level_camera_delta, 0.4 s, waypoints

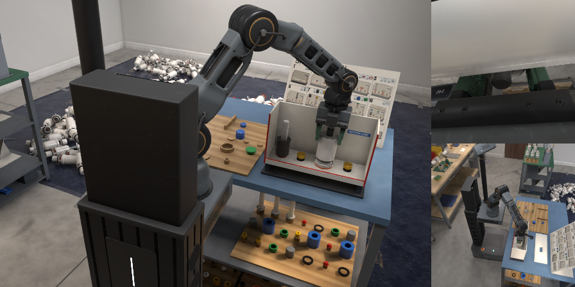R 374 539 1041, 0 100 0, 93 0 -38, 56. Base. Camera 701, 2 48 88, 100 -3 0

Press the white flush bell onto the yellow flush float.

R500506500500500500490 B500500500
